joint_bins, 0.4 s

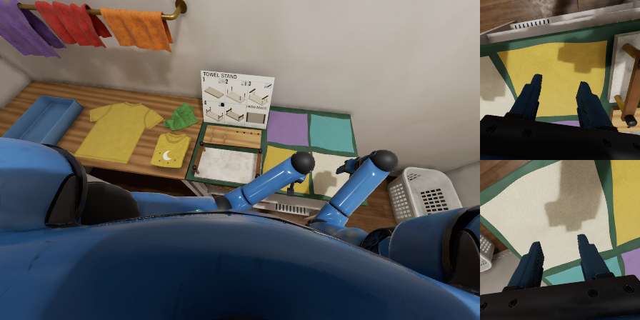R joints 35 6 113 4 -108 -18, 426 -442 126, 19 -5 -98, 26 96 0, 50. L joints -56 19 97 -5 -109 34, 367 -175 136, 14 -5 -99, 34 94 0, 50. Torso joints 719. Base. Head 8 64. Camera 92 3 824, 43 6 -90, 14 -99 0

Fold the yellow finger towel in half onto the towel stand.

130 129 125 129 129 126 134 127 130 124 127 129 129 137 128 128 129 128 128 128
